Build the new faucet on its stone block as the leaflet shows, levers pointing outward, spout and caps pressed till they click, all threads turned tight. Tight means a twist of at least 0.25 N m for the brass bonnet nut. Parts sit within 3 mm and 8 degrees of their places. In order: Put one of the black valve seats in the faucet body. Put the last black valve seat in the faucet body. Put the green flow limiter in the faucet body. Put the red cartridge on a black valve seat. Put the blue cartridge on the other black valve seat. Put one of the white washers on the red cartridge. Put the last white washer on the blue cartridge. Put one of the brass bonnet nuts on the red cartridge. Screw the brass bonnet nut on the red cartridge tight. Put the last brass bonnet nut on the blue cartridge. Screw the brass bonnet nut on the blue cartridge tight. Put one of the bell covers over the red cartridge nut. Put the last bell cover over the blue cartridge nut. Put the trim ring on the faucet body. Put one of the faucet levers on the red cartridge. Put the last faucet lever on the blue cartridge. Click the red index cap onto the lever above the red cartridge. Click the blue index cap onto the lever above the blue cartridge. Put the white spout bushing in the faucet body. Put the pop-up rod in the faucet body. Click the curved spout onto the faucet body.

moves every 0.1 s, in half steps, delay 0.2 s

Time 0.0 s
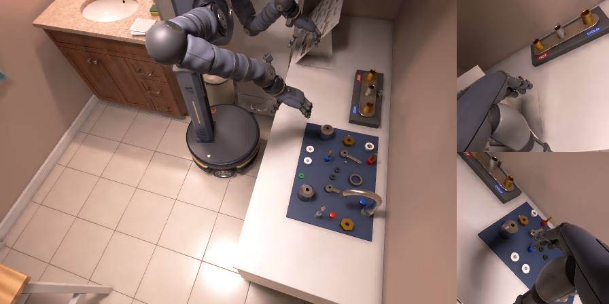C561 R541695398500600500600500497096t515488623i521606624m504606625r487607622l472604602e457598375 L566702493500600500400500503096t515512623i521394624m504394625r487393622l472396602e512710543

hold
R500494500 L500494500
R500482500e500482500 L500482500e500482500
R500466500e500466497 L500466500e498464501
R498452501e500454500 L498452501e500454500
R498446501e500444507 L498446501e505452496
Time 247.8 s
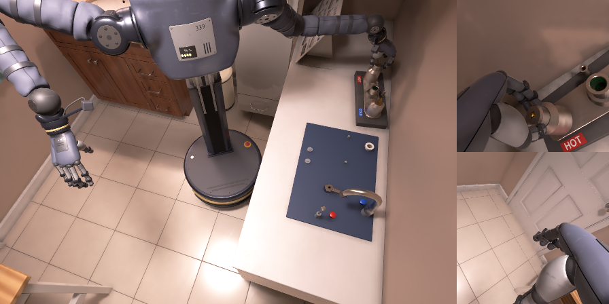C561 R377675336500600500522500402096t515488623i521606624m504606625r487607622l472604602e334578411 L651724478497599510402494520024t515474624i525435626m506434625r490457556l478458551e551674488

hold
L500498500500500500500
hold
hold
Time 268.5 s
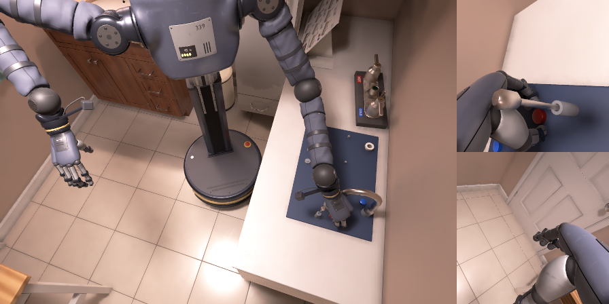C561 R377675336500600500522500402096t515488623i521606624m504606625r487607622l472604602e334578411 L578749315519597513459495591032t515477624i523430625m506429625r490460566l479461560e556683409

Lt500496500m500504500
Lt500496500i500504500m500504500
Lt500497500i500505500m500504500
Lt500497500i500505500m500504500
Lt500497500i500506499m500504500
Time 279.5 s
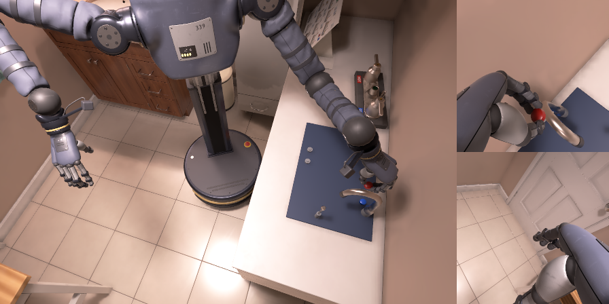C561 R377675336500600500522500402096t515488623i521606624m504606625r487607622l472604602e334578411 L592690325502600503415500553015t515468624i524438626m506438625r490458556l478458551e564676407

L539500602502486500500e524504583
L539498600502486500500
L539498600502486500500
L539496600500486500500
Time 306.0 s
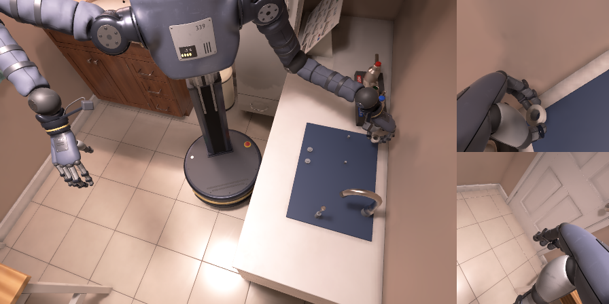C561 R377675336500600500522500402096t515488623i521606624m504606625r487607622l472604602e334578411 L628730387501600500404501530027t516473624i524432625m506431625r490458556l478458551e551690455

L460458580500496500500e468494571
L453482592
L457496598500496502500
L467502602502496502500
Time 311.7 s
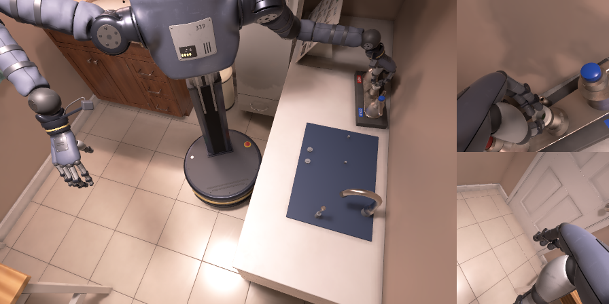C561 R377675336500600500522500402096t515488623i521606624m504606625r487607622l472604602e334578411 L645725454500600500402500520010t515467625i524442626m507441626r490460566l479461560e547676488

L500506500t501491498i499505499m500504499r500500498l500500499
L500514500t501487495i499506497m500506497r500500497l501500497
L500520500t502486495l501499497
L500520500t499507503i501495502m500495502r500500502l500500502
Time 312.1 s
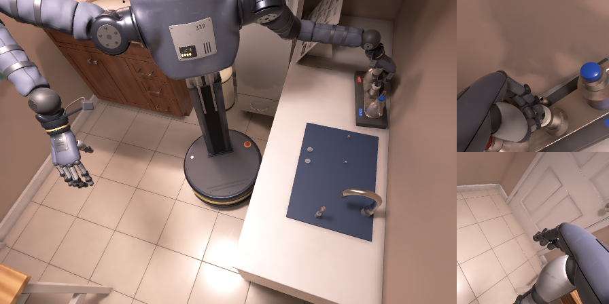C561 R377675336500600500522500402096t515488623i521606624m504606625r487607622l472604602e334578411 L645726454500600500402500520000t516458622i523447624m506446624r490460565l479461559e547676488

L498524500r500500502l500500502
L498530502m500493504r500500502
L498538504t500508502i501494502m500492504r500500501l500500501
L498544504t500510502i501493502m500491505
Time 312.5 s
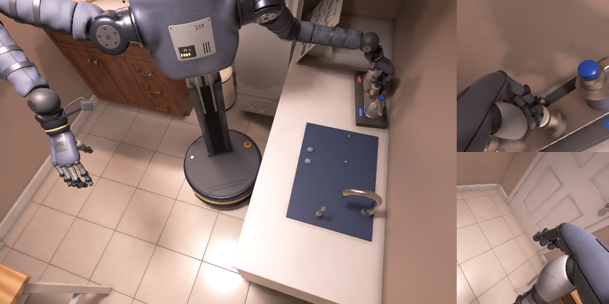C561 R376675336500600500522500402096t515488623i521606624m504606625r487607622l472604602e334578411 L645727453501600500402501520000t515457623i523447624m506448622r490460565l479461559e547677487

L498550504t500511503i501492503m501489506r500500501
L498554506t500512503i501490503m501488506
Lt501512503i502489503m501486507
Lt501513504i502487504m501484508
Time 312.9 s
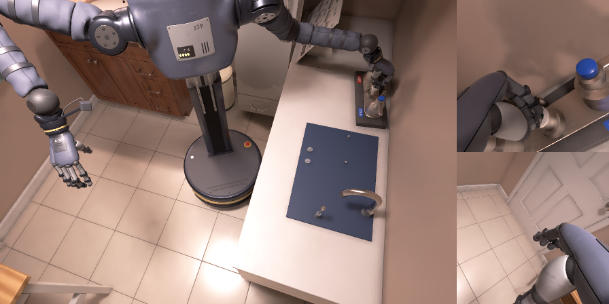C561 R376675336501600500522500402096t515488623i521606624m504606625r487607622l472604602e333578411 L646729453503600499402503520000t514458622i523448624m506449621r490460566l478461559e547677486

Lt501515504i502487504m501483508
Lt501516504i502486504m502482508
Lt502517504i502485504m502481508
L498548506t502519505i503484505m502480509
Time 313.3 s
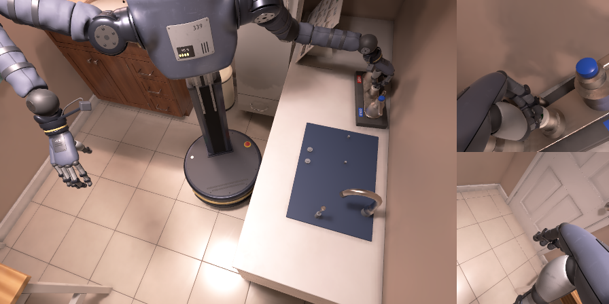C561 R376675336501600500522500402096t515488623i521606624m504606625r487607622l472604602e333578411 L646729453503600499402503520000t514458622i523447623m506448622r490460566l478461560e547678486

L498532504t502520505i503483505m502479509
L496510504t502521505i503482505m502479508
L492476496t502522504i503484503
L491438486t500507500i501491501m501482504
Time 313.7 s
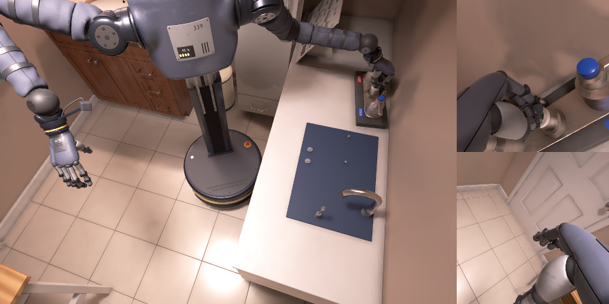C561 R376675336501600500522500402096t515488623i521606624m504606625r487607622l472604602e333578411 L646728453502600500402502520006t515462624i524440626m506442626r490460566l478461560e547677486

L482412467t499501498i499497498m500490498
L466410448t499498497i498501497m499503495
L455430430498502500500t499499498i498502498m499507495
L452454418496502502500i499502499m499507497
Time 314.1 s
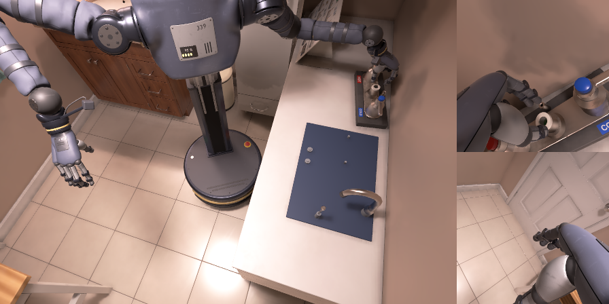C561 R377674336500600500522500402096t515488623i521606624m504606625r487607622l472604602e334578411 L642715448500600500402500520036t516477626i525429627m508423629r490460566l478461560e547676489

L450478409496502502500t500499500
L450490407496502502500
L446494407m500501500
L445494407498502502500
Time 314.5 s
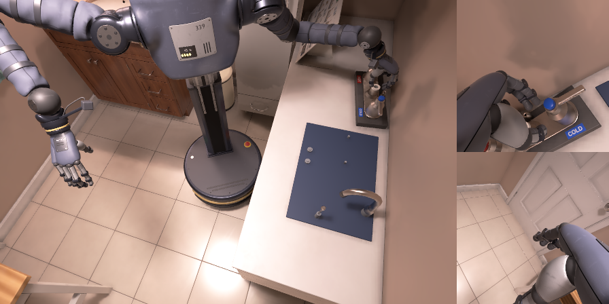C561 R377675336500600500522500402096t515488623i521606624m504606625r487607622l472604602e334578411 L632706430500600498402501521030t515476624i523431625m506430625r490460566l478461560e547678486

L443494405496504502500
L445496405e512518461
L447496407498502502500e516516457
L449496407498502502500
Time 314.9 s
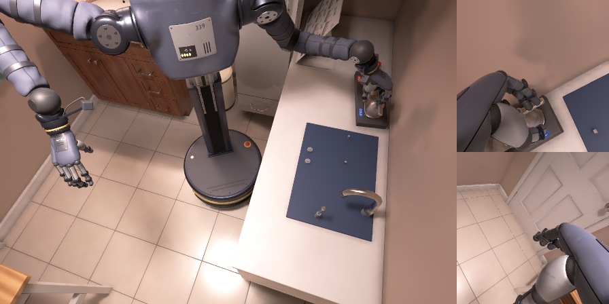C561 R377675336500600500522500402096t515488623i521606624m504606625r487607622l472604602e334578411 L619705410499600496403500523029t515475625i523431625m506431625r490460566l478461560e548682478

L447494407496502502500
L445494405
L445494405498502502500
L447494405496504502500
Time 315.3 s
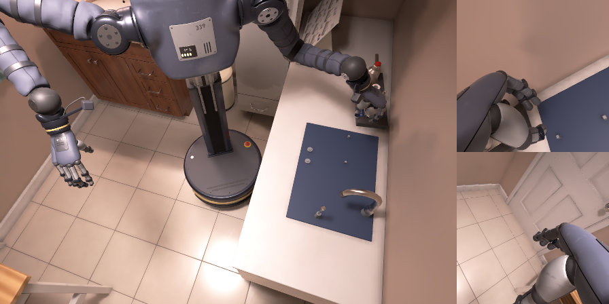C561 R377675336500600500522500402096t515488623i521606624m504606625r487607622l472604602e334578411 L608704390499600494403500524029t515475625i523431625m506431625r490460566l478461560e551686467

L447496407
L445496407
L445494407496502500500
L445494407e496506422
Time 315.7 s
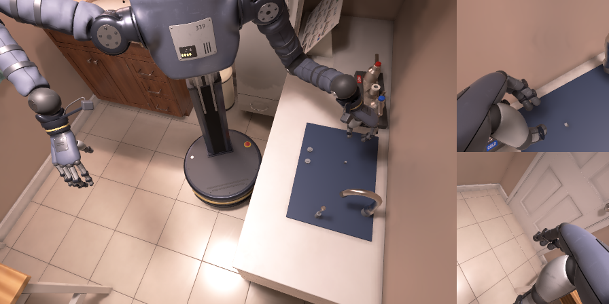C561 R377675336500600500522500402096t515488623i521606624m504606625r487607622l472604602e334578411 L596703369498600492403500525029t515475625i523431625m506431625r490460566l478461560e552690452

L447494407496502502500
L447494407
L445496407498504502500
L445496407496504502500
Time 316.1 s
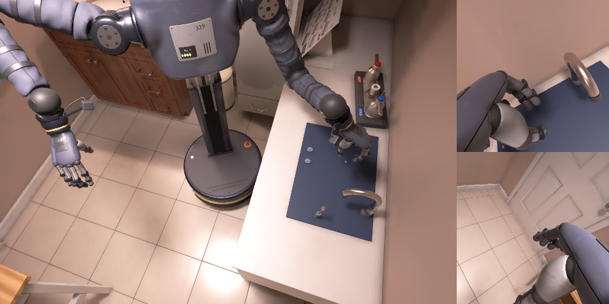C561 R377675336500600500522500402096t515488623i521606624m504606625r487607622l472604602e334578411 L584701349497599490404500527029t515475625i523431625m506431625r490460566l478461560e551691434

L447496407
L448500409496502500500
L454514420496502500500
L461532436
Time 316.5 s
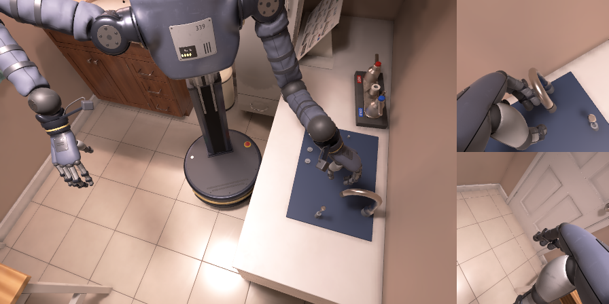C561 R377675336500600500522500402096t515488623i521606624m504606625r487607622l472604602e334578411 L572700329496599488404500528029t515475625i523431625m506431625r490460566l478461560e546690416

L472552455e489496483
L483564471e510496500
L495560488e513500511
L498546498
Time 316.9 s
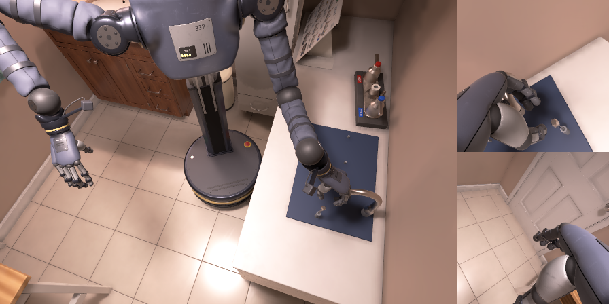C561 R377675336500600500522500402096t515488623i521606624m504606625r487607622l472604602e334578411 L564709316497599487404500529029t515475625i523431625m506431625r490460566l478461560e540688406

L500524500
L500508500
hold
hold
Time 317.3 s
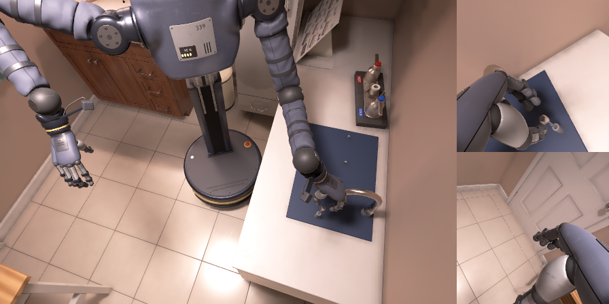C561 R377675336500600500522500402096t515488623i521606624m504606625r487607622l472604602e334578411 L564717315496599487404500529029t515475625i523431625m506431625r490460566l478461560e542689408

L502512502
L502524502500502502500
L502530502
L502530500
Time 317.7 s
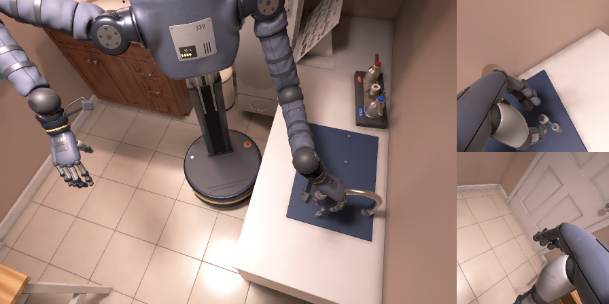C561 R377675336500600500522500402096t515488623i521606624m504606625r487607622l472604602e334578411 L564719315496599487404500529029t515475625i523431625m506431625r490460566l478461560e541689408

L500526500
L500520500
L500512500
hold
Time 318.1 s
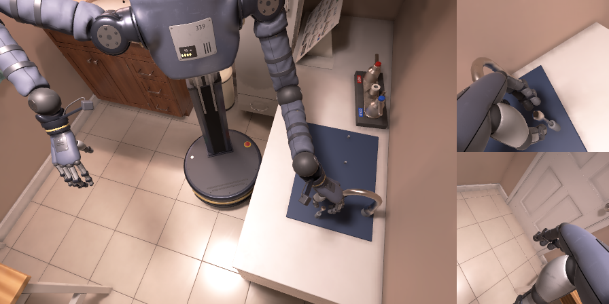C561 R377675336500600500522500402096t515488623i521606624m504606625r487607622l472604602e334578411 L564725315495599487405499530029t515475625i523431625m506431625r490460566l478461560e541690409

hold
Lt500495500i500504500m500504500
Lm500505500
Lt500495500i500505500m500505500
Lt500495500i500505500m500505500
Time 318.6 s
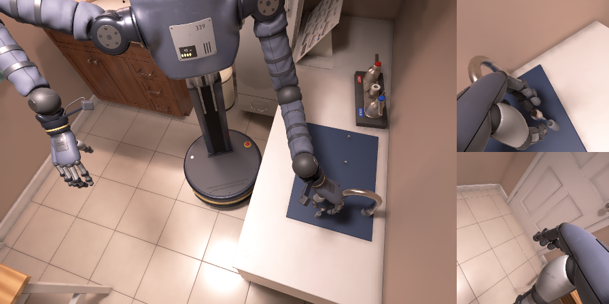C561 R377675336500600500522500402096t515488623i521606624m504606625r487607622l472604602e334578411 L564726315495599487405500530028t515474625i523432625m506432625r490460566l478461560e541690410

Lt500495500i500505500m500505500
Lt500495500i500505500m500505500
Lt500495500i500505500m500505500
Lt500495500i500505500m500505500
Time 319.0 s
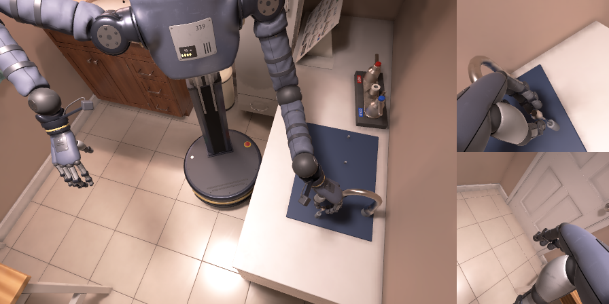C561 R377675336500600500522500402096t515488623i521606624m504606625r487607622l472604602e334578411 L564726315495599487405500530014t515468625i524438625m506439625r490460566l478461560e541690410

Lt500500499i500500499m500503500
Lt500494498i499502499m500502499
Lt501489496i499504498m499503497r500500497l501500497
hold
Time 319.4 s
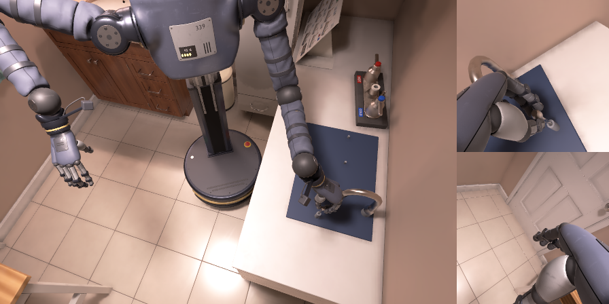C561 R377675336500600500522500402096t515488623i521606624m504606625r487607622l472604602e334578411 L564725315495599487405500530009t515466625i524442626m507443626r490460566l478461560e541690410

Lt500493498i500504499m500503498r500500497
Lr500500497l500500498
Li499504499l500500498
Lt500493498r500500497l500499498
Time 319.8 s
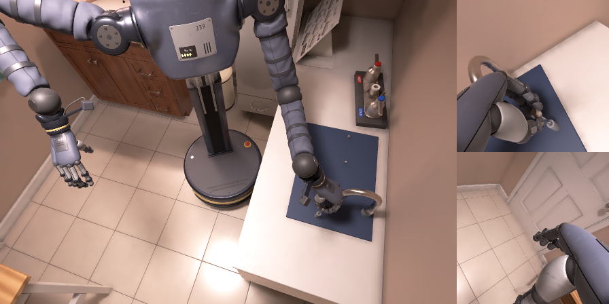C561 R377675336500600500522500402096t515488623i521606624m504606625r487607622l472604602e334578411 L564726315495599487405500530007t515464624i524441625m506443625r490460563l479461557e541690410

Ll501499498
L500496500t501492498r500499498l500499498
L500482500r500499498l500499498
L500468500
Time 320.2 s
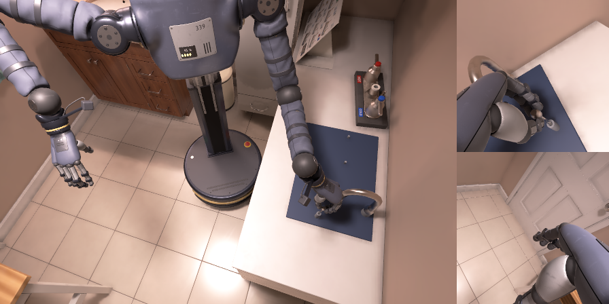C561 R377675336500600500522500402096t515488623i521606624m504606625r487607622l472604602e334578411 L564726315495599487405500530008t515465624i524441625m507443625r490460560l479460554e541690410

L500454500r500499498l500499499
L500442502i499505499l500499499
L500430502
L502424508t500491497i499505498r499499499l500500499
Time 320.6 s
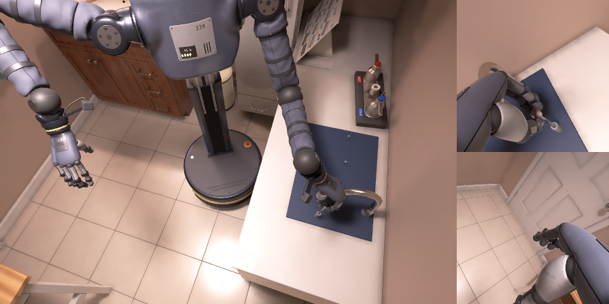C561 R377675336500600500522500402096t515488623i521606624m504606625r487607622l472604602e334578411 L564718315495599487405500530007t515464624i524441625m507443625r490459557l478459552e541689409

L510436539500496500500m500504499e521498513
L520456575500490500500r499499499e526508543
L527474597500488500500t501491497
L529484606500488500500
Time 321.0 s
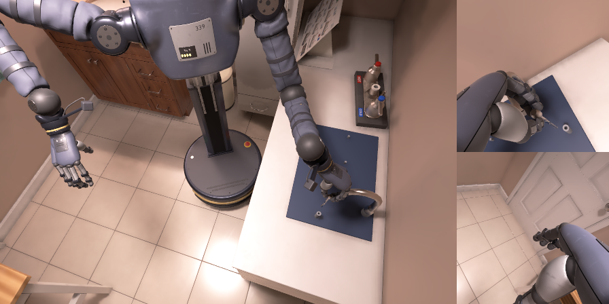C561 R377675336500600500522500402096t515488623i521606624m504606625r487607622l472604602e334578411 L566704321496599486404500528007t515464624i524441625m507442625r490458556l478458551e544688408

L529490608502488500500
L527492605502488500500
L527492605500488500500
L529492608500488500500e512502589
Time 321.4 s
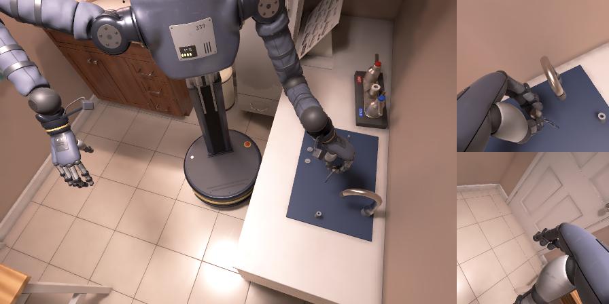C561 R377675336500600500522500402096t515488623i521606624m504606625r487607622l472604602e334578411 L572700343497599486402500519007t515464624i524441625m507442625r489458556l478458551e547691423

L533490606502488500500
L537490604502486500500
L541490600502486500500
L545490598500488500500
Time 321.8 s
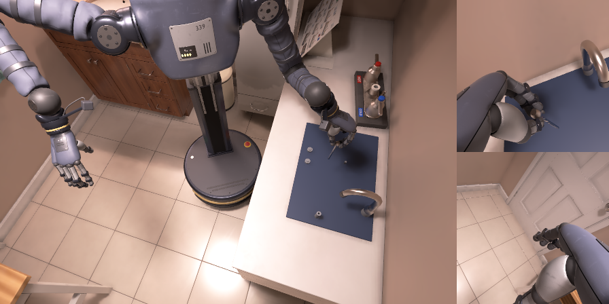C561 R377675336500600500522500402096t515488623i521606624m504606625r487607622l472604602e334578411 L578698366498599486401500510007t515464624i524441625m507443625r489458556l478458551e549692442

L549490597500488500500
L553490595502488500500e492482574
L560490591502488500500e493480566
L564490587500488500500e491480558
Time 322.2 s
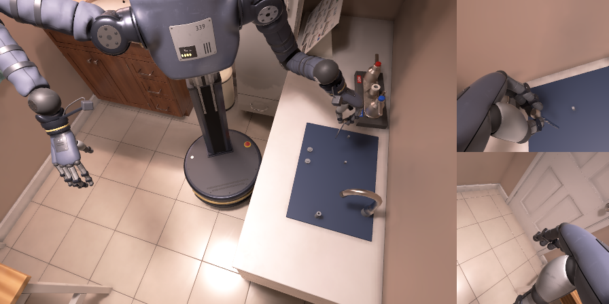C561 R377675336500600500522500402096t515488623i521606624m504606625r487607622l472604602e334578411 L589696387499599485400500501007t515464624i524441625m507443625r489458556l478458551e548691460

L568490583500488500500
L570490582502488500500
L574490578502488500500
L578490574500488498500
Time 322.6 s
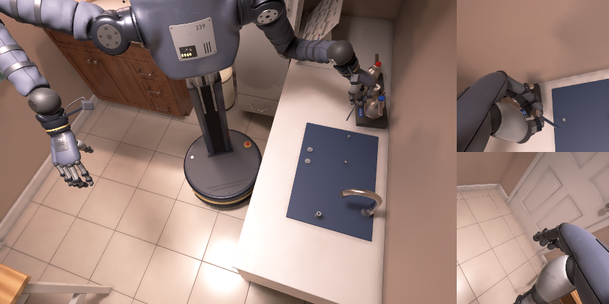C561 R377675336500600500522500402096t515488623i521606624m504606625r487607622l472604602e334578411 L603694406500599485400499492007t515464624i524441625m507442625r489458556l478458551e546686472

L583492572500490498500e513482523
L585490570500490498500e521478519
L585490570500488500500e525480513
L583490568500488500500e528480507
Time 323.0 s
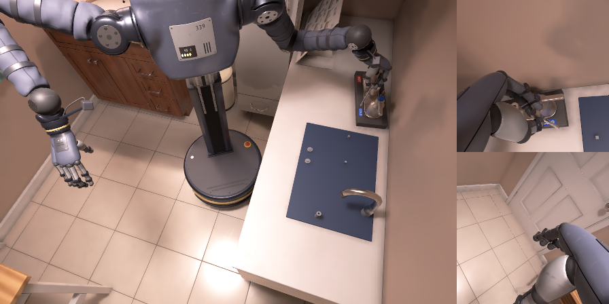C561 R377675336500600500522500402096t515488623i521606624m504606625r487607622l472604602e334578411 L620692422501599486401499484007t515464624i524441625m507442625r489458556l478458551e547683478

L583490568502490498500e532480506
L583490568502490498500m499505498e534478504
L583492568500488498500e536476502
L581496566500488498500e536474500
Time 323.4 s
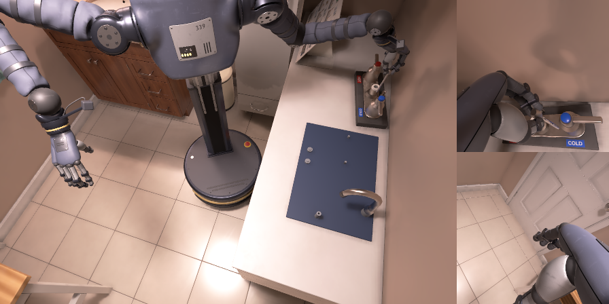C561 R377675336500600500522500402096t515488623i521606624m504606625r487607622l472604602e334578411 L638690437502599486403499477007t515464624i524441625m507443625r489458556l478458551e553679480

L569514557500490500500
L552534543500492500500
L529542521502496498500
L510540506
